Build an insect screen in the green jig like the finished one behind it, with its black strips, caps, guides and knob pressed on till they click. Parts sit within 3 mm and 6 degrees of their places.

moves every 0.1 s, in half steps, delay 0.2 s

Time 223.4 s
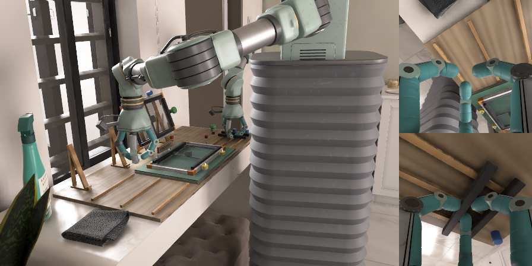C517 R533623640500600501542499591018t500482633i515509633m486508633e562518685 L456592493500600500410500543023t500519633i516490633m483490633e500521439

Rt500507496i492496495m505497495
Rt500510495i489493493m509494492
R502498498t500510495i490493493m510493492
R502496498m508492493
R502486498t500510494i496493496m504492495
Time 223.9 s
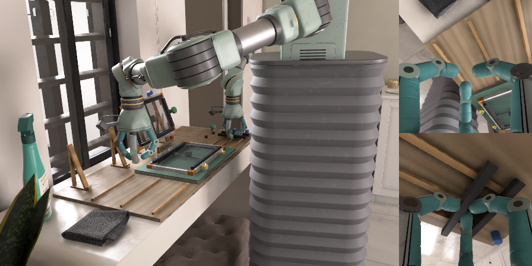C517 R533623640500600501542499591011t500484632i510508630m491508631e562518685 L456592493500600500410500543023t500519633i516490633m483490633e500521439

R500474496m504492496
R494458486i494493495m506493494
R485450472
R471448451
R457450429
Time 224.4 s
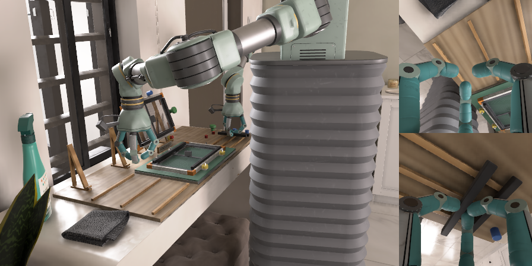C517 R532619639500600501542499591008t500484633i507507630m493507630e562515685 L456592493500600500410500543023t500519633i516490633m483490633e500521439

R442456405e399500456
R432462387e379506439
R425468374e366510421
R419472364
R417478360
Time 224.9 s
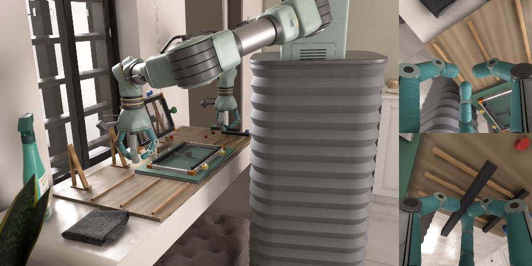C517 R521610622500600501542499591008t500484632i506507629m493507630e543516676 L455592493500600500410500543023t500519633i516490633m483490633e500521439

R417484358
R417488358
R417494360
R415496360
R417502360
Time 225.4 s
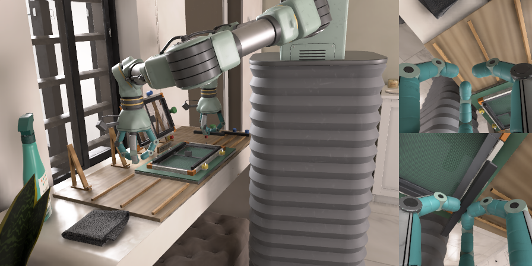C517 R504606594500600501542499591008t500484632i506507629m493507630e518519653 L455592493500600500410500543023t500519633i516490633m483490633e500521438

R415504360
R417510362
R421514370
R430520381
R442524401
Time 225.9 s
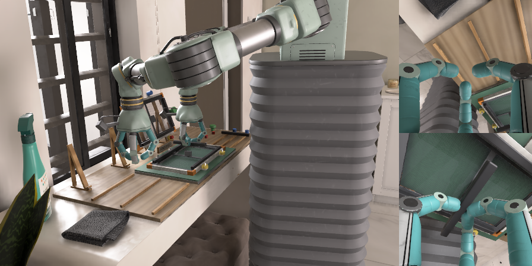C517 R486608565500600501542499591008t500484633i506507629m493507630e505523624 L455592492500600500410500543023t500519633i516490633m483490633e500521438

R454530421
R469532449
R483532470
R494522490
R500512498
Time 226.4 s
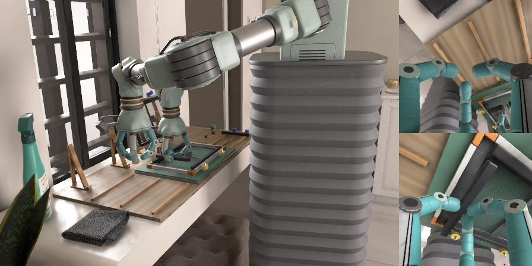C517 R475614546500600501542499591008t500484633i506507629m493507630e504528604 L455592492500600500410500543023t500519633i516490633m483490633e500521438

hold
hold
hold
hold
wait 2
R502496504i496492495m506492494
